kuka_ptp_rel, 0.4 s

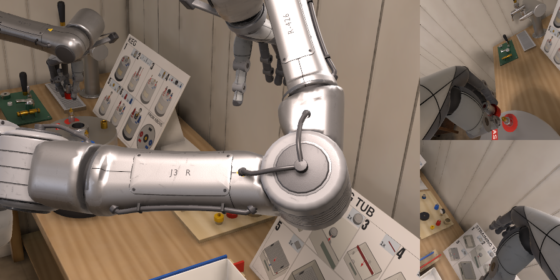R joints 60 86 -15 113 -94 98 -139, 499 -333 538, 0 0 -100, 100 0 0, 104, tips 9 -10 133, 25 112 135, 7 113 135, -11 113 131. L joints 74 61 -75 114 70 -116 150, 620 322 291, 0 0 -100, -9 -100 0, 17, tips 16 -34 134, 25 -67 136, 6 -67 135, -11 -47 60. Torso joints 776. Base. Camera -355 -888 980, 70 53 -48, 62 -79 3

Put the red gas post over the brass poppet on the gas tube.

L: PTP_REL {A1 0.72, A2 -0.21, A3 -3.86, A4 -0.28, A5 -0.41, A6 3.05, A7 1.28}
L: GRIP(1.7)
L: SET_middle({middle_x 1.1, middle_y -0.9, middle_z 0.6})
